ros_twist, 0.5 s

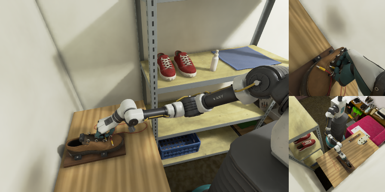R 561 -508 88, 30 -20 -93, 95 12 28, 0, tips 18 37 105, 19 58 106, 7 44 71, -10 41 62, -21 40 56. Base. Camera 501 34 734, -26 -74 -62, -93 37 -6

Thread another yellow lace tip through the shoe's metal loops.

twist: {linear: {x: 0.000, y: -0.011, z: 0.007}, angular: {x: -0.19, y: 0.07, z: -0.32}}
gripper: {position: 0.002}
thumb: {thumb_x: 0.000, thumb_y: -0.007, thumb_z: 0.004}
index: {index_x: -0.001, index_y: 0.005, index_z: 0.004}
middle: {middle_x: 0.000, middle_y: -0.001, middle_z: 0.007}
ring: {ring_x: 0.000, ring_y: -0.002, ring_z: 0.010}
little: {little_x: -0.002, little_y: 0.000, little_z: 0.008}
cmd_vel: {linear: {x: 0.000, y: 0.000}, angular: {z: 0.000}}
